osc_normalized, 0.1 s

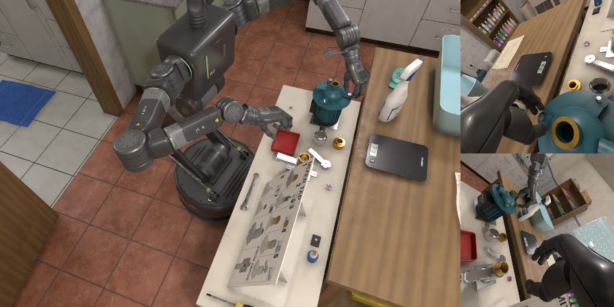R 435 -155 1064, 46 8 -88, 45 84 31, 35, tips 15 22 124, 23 72 126, 6 72 125, -10 40 66, -21 39 59. L 560 228 976, 0 0 -100, -87 50 0, 20, tips 15 -29 124, 24 -64 125, 6 -64 125, -10 -40 65, -22 -39 59. Base. Camera 708 -831 1976, -33 46 -82, 85 53 -4

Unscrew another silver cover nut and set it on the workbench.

[0.000, 0.000, 0.000, 0.000, 0.000, 0.000, 0.26, 0.000, 0.000, 0.000, 0.000, 0.000, 0.000, 0.000, 0.000, 0.000, 0.000, 0.000, 0.000, 0.000, 0.000, 0.000, 0.002, 0.000, -0.004, -0.002, 0.003, -0.230, 0.57, 0.000, 0.000, 0.000, 0.000, 0.000, 0.000, 0.000, 0.000, 0.000, 0.000, 0.000, 0.000, 0.000, 0.000, 0.000, 0.000, 0.000, 0.000]
